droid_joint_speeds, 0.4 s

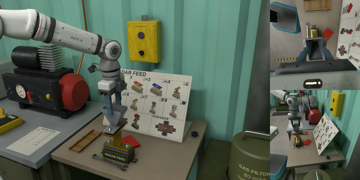R joints 7 15 99 0 65 65, 553 -55 225, 1 1 -100, 95 32 1, 53. Torso joints 424. Camera 68 -677 612, 64 67 -38, 71 -71 -5

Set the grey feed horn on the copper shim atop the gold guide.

[0.00, 0.01, 0.03, 0.00, -0.04, 0.00, 0.63, 0.000]
